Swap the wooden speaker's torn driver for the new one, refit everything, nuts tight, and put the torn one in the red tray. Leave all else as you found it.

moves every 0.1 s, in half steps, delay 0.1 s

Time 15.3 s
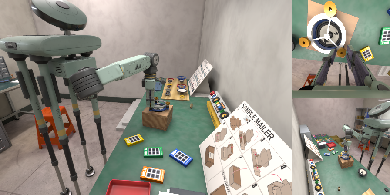C524 R503595448500600500480500402033e444544380

R500500500500608500500e502504499
R500500500500610500500e502500501
R500500500500612500500e502502499
R500500500500610500500e497490503
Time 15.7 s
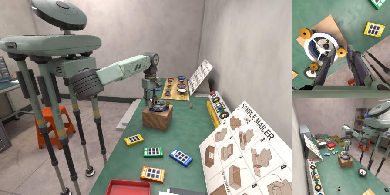C524 R503595448500600500415500447033e444544380

R500500500500608500500e499496502
R500500500500610500500e493482506
R500500500500604500500
R500500500500564500500
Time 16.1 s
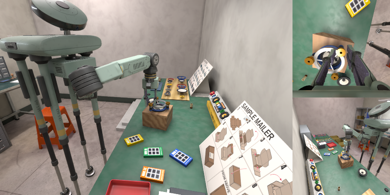C524 R503595448500600500403500525033e443542381

hold
hold
hold
R500498500500486500487
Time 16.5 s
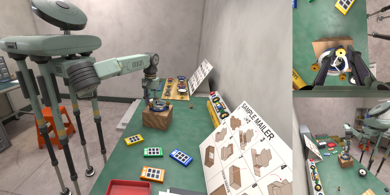C524 R503595448500600500410500543033e441538382

R500500500500468500500
R500500500500436500500e516536489
R500500500500406500500
R498500501500392500500
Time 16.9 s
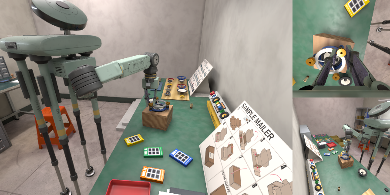C524 R503595448500600500401500511025e443542381

R498500501500388500500e526556490
R498500501500390500495e521544494
R498500501500392500500e508514500
R498500501500388500500e504506501
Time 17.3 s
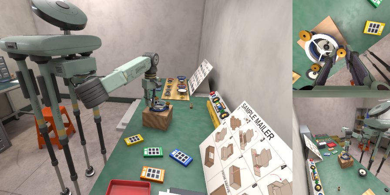C524 R503595448500600500424500435024e448552379

R498500501500390500500e500500500
R498500501500392500500e499494502
R498500501500390500500e501500502
R500500500500392500500e503500503
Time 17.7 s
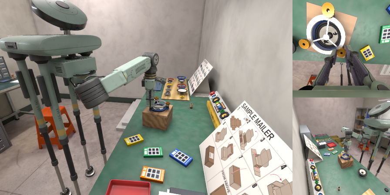C524 R503595448500600500496500400024e447552378

R501500502500392500500e505502503
R501500502500392500500e502500501
R501500502500388500500e502504499
R501500502500388500500e498494501
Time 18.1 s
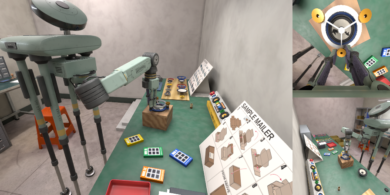C524 R503595448500600500569500428024e448553379

R501500502500390500500e502504499
R501500502500390500500e500498500
R501500502500388500500e500500500
R499500502502392499500e498498501
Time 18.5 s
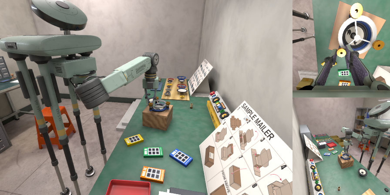C524 R503595448500600499600500501024e448552379

R499500502500388500500e502504499
R499500504500388500500e500500500
R499500504501390502500e504504501
R499500502501390502500e502504499
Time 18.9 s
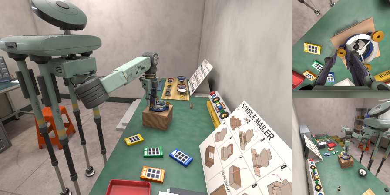C524 R503595448501600499567500574024e448552379

R499500502501392502500e498494501
R499500502501392502500e500498500
R499500502501388502500e500500500
R499500502501388502500e504506499
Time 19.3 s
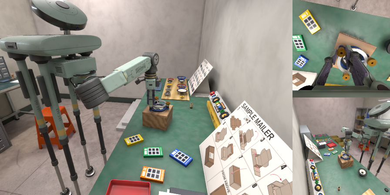C524 R503595448500600500493500600024e448552379

R497500503500398500500
R497500503500436500500
R497500503501476502500
hold
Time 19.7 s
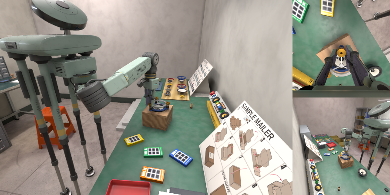C524 R503595448501600500439501579024e449555378

hold
R500500500500500500500
hold
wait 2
R499500502500516500510
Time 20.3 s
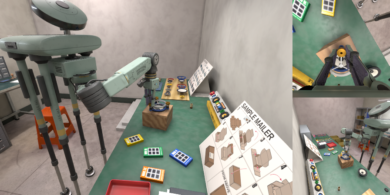C524 R503595448500600500437500578024e449556378

R497500503501534502509
R497500503501564502500
R500500500500594500500
R499500498500606500500
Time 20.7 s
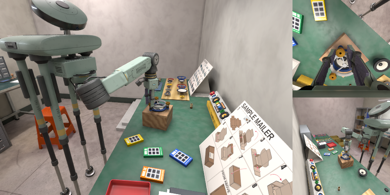C524 R503595448500600500468500595033e448553379

R500500500500610500500e473448508
R500500500500610500500e485472504
R502498499499610498500e490484503
R502500499500610500500e498498499
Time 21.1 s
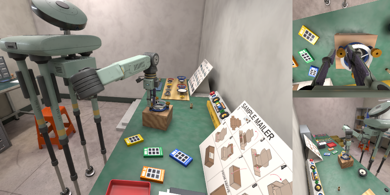C524 R503595448500600500547500588033e444544380

R500500500500610500500e500498500
R500500500500608500500e499502498
R500500500500610500500e499502498
R500500500500610500500e498500499
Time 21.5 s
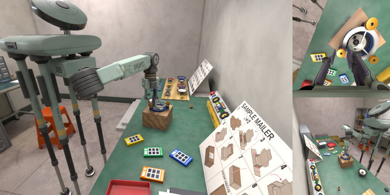C524 R503595448500600500597500526033e444543380

R500500500500608500500e501506498
R500500500500608500500e499502498
R500500500500608500500e502502499
R500500500500612500500e496494501
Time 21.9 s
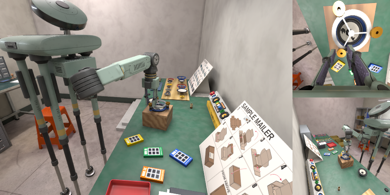C524 R503595448500600500585500448033e444544380

R500500500500610500500e498496501
R500500500500608500500e502504499
R500500500500610500500e501498502
R500500500500610500500e502502501
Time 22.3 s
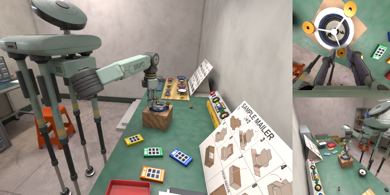C524 R503595448500600500520500402033e444544380

R500498500500608500500e500500500
R500500500500610500500e502502501
R500500500500610500500e502504499
R500500500500608500500e501498502
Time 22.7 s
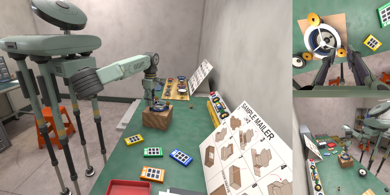C524 R503595448500600500443500418033e444544380

R500500500500610500500e501496502
R500500500500608500500e497492503
R500500500500610500500e499494502
R500500500500610500500e497490503
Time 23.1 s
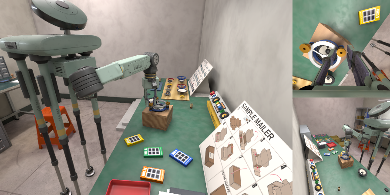C524 R503595448500600500401500485033e443543380

R500500500500602500500
R500500500500564500500
hold
R500500500
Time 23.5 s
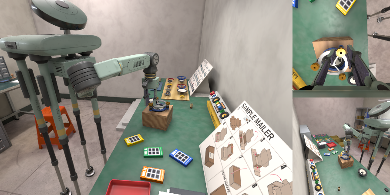C524 R503595448500600500410500544033e442538382

hold
R500500500500498500487
R500500500500486500500
R500500500500468500500e509522493
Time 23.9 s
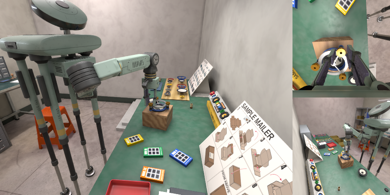C524 R503595448500600500409500542029e442538382

R500500500500436500500
R498500501500406500500
R498500501500394500500e526554490
R498500501501388502495
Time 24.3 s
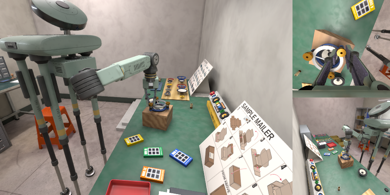C524 R503595448500600500400500490024e444545380

R498500501501390502500e516528497
R498500501500390500500e506512498
R500500500500392500500e502504499
R500500500500392500500e502504501
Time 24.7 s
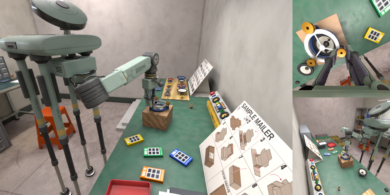C524 R503595448500600500439500421024e448552378

R500500500500390500500e496492501
R500500500500388500500e502502499
R500500500500390500500e500498500
R500500500500390500500e504506501
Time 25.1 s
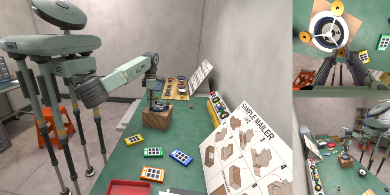C524 R503595448500600500516500401024e448552379

R500500500500390500500e500500500
R501500502500390500500e500500500
R501500502500390500500e496494499
R501500502500390500500e499502498
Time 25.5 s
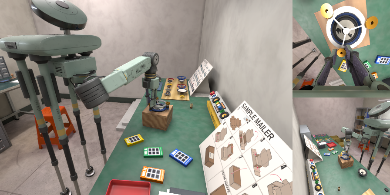C524 R503595448500600500582500443024e448552379

R501500502500390500500e500500500
R501500502500392500500e498494501
R501500502502388499500e500502500
R501500502502388499500e500502500
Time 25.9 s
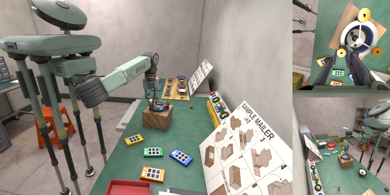C524 R503595448500600499598500521024e448552379

R501500502500390500500e502504499
R501500502500390500500e502500501
R501500502501392502500e502504499
R499500502501390502500e498494501
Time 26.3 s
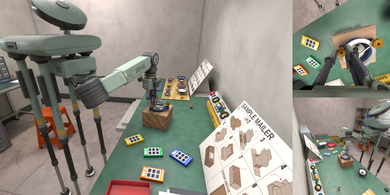C524 R503595448500600500552500586024e448552378

R499500502500390500500e502504499
R499500502500390500500e500498500
R499500502501390502500e504508499
R499500502501396502500
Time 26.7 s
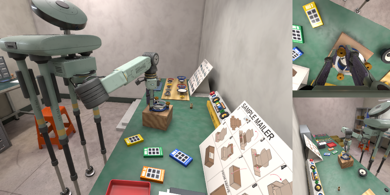C524 R503595448500600500473500596024e448552378

R499500502500436500500
R499500502500476500500
hold
hold
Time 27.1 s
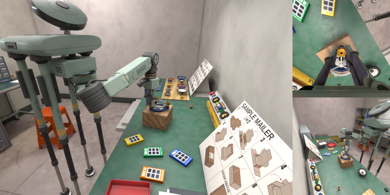C524 R503595448500600500438500578024e450556378

R500500500500500500500
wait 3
R499500502500516500510
R499500502500534500509
R499500502500566500500
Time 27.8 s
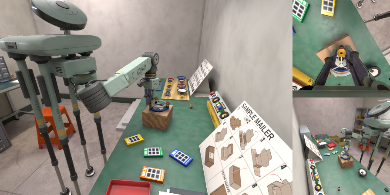C524 R503595448500600500440500580024e450556378

R500500500500594500500
R499500498500606500500e474450505
R500500500502610499500
R500498500502608499500e485470506
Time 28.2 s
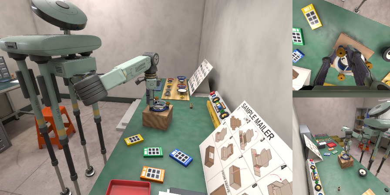C524 R503595448500600500498500600033e446548379

R499500498500610500500e493484504
R500500500500610500500e499502498
R500500500500612500500e500500500
R500500500500612500500e502502499
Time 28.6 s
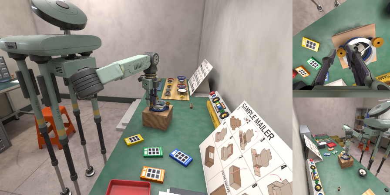C524 R503595448500600500571500570033e444544380

R500500500500608500500e501506498
R501500502500608500500e498498499
R501500502500610500500e498496501
R500498500500612500500e496494501
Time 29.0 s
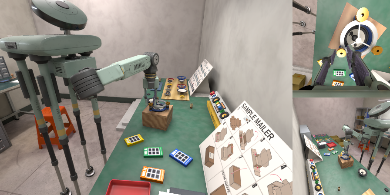C524 R503595448500600500600500497033e444544380

R500500500500608500500e499504498
R500500500500610500500e499500498
R500500500500610500500e499502498
R500500500500610500500e501506498
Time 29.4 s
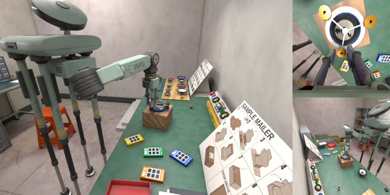C524 R503595448500600500566500425033e444543380

R500500500500612500500e500500500
R500500500500610500500e502502499
R500500500500610500500e496494501
R500500500500610500500e498498501
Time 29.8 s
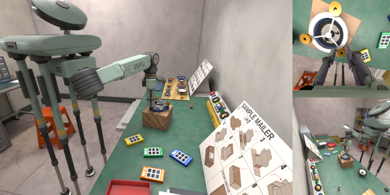C524 R503595448500600500490500400033e444544380

R500500500500608500500e499496502
R500500500500610500500e500500500
R500500500500612500500e502504499
R500500500500612500500e500498500
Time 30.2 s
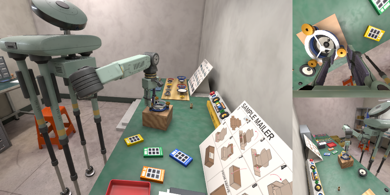C524 R503595448500600500421500439033e444543380

R500500500500610500500e499496502
R500500500500610500500e497490503
R500500500500602500500
R500500500500564500500
